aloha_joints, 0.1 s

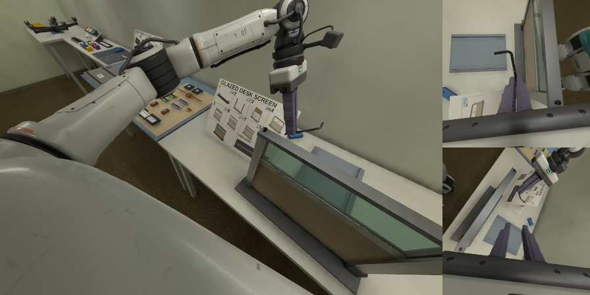R joints -9 120 41 109 -42 69 -64, 424 -221 486, 37 47 -80, 89 8 46, 27. L joints 89 16 -72 65 -74 95 -46, 510 4 292, -20 -39 -90, -97 18 14, 4. Torso joints 399. Base. Head 28 50. Camera 138 36 584, 57 30 -77, 47 -88 0
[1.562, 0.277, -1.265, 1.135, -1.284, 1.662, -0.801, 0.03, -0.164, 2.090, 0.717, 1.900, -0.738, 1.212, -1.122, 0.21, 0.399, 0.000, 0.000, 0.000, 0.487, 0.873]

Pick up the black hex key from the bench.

[1.562, 0.235, -1.197, 1.134, -1.214, 1.650, -0.836, 0.00, -0.194, 2.109, 0.760, 1.882, -0.712, 1.252, -1.263, 0.21, 0.399, 0.000, 0.000, 0.000, 0.486, 0.873]
